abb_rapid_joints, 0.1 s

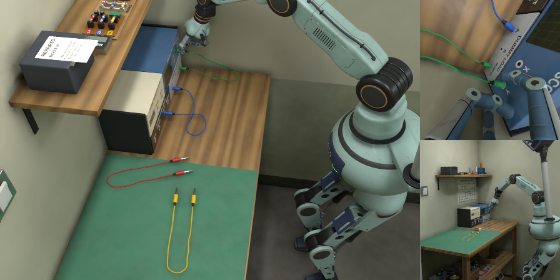R joints 47 53 61 23 45 -44, 511 -504 138, 34 -10 -94, 90 -27 35, 46, tips 0 29 103, 28 15 146, -30 13 147. Torso joints 278. Base. Camera 537 906 1211, -4 -66 -75, -100 9 -2
MoveAbsJ [47.3,52.6,61.5,22.9,44.6,-43.6], vmax, fine, tool0;
g_MoveTo 46.4;
Set_thumb [0.0,28.6,102.8];
Set_index [28.3,15.2,145.8];
Set_middle [-29.9,13.3,146.8];
Set_torso [278.0];
Set_base [0.0,0.0,0.0];

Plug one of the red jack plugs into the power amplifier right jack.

MoveAbsJ [44.9,45.6,73.3,20.4,38.4,-34.3], vmax, fine, tool0;
g_MoveTo 46.6;
Set_thumb [0.0,28.7,102.8];
Set_index [28.8,15.9,145.7];
Set_middle [-30.2,13.3,146.7];
Set_base [0.0,0.1,0.0];
